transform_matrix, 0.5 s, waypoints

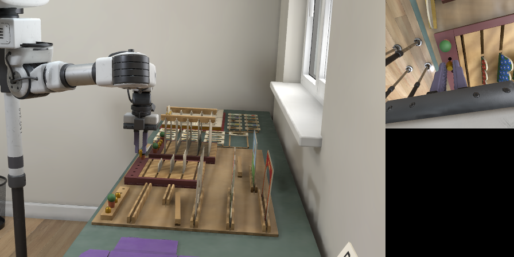R 533 205 78, -1 0 -100, 100 0 -1, 14. Base. Camera 816 -1447 526, -6 97 -22, 100 7 3
matrix: 0.003 1.000 -0.005 0.533 1.000 -0.003 -0.001 0.205 -0.001 -0.005 -1.000 0.078; gripper: 0.014
base: 0.000 0.000 0.000

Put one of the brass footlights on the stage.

matrix: 0.002 1.000 -0.005 0.534 1.000 -0.002 -0.001 0.206 -0.001 -0.005 -1.000 0.064; gripper: 0.000
